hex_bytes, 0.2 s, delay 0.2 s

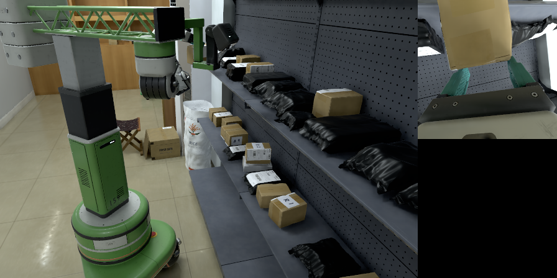R -60 213 1701, 75 45 49, -54 -1 84, 76. Camera 867, 0 43 90, 100 0 0

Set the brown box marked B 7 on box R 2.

A4C78788588A7FE84B3EA
